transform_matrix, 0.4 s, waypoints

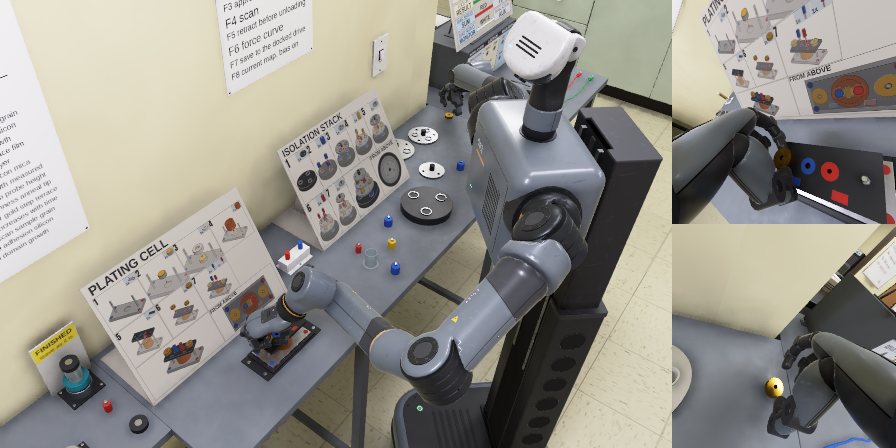R -41 -883 36, 0 0 -100, 25 -97 0, 24, tips 17 19 108, 26 74 109, 6 44 75, -13 40 67. L 590 94 57, 0 1 -100, -100 0 0, 11, tips 17 -26 108, 25 -63 109, 6 -44 66, -13 -41 58. Base. Camera 505 948 1167, -6 -74 -67, -100 8 0
right matrix: 0.967 0.254 0.004 -0.041 0.254 -0.967 -0.002 -0.883 0.003 0.002 -1.000 0.036; gripper: 0.024; thumb: 0.017 0.019 0.108; index: 0.026 0.074 0.109; middle: 0.006 0.044 0.075; ring: -0.013 0.040 0.067
left matrix: 0.003 -1.000 0.003 0.590 -1.000 -0.003 0.008 0.094 -0.008 -0.003 -1.000 0.057; gripper: 0.011; thumb: 0.017 -0.026 0.108; index: 0.025 -0.063 0.109; middle: 0.006 -0.044 0.066; ring: -0.013 -0.041 0.058
base: 0.000 0.000 0.000

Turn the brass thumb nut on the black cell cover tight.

right matrix: 0.967 0.254 0.003 -0.041 0.254 -0.967 -0.002 -0.883 0.003 0.003 -1.000 0.036; gripper: 0.023; middle: 0.006 0.044 0.074; ring: -0.013 0.040 0.066
left matrix: -0.642 -0.766 -0.005 0.592 -0.766 0.642 0.000 0.092 0.003 0.003 -1.000 0.057; gripper: 0.000; thumb: 0.019 -0.036 0.104; index: 0.024 -0.052 0.103; middle: 0.006 -0.045 0.064; ring: -0.013 -0.042 0.057
